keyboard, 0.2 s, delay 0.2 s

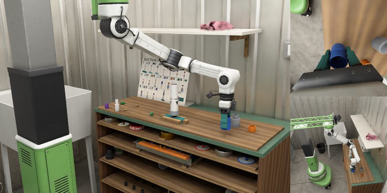R 373 533 1431, 0 100 0, 46 0 89, 49. Base. Camera 607, -1 26 97, 100 3 0

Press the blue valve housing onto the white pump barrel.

> a24 r32 w24 x10
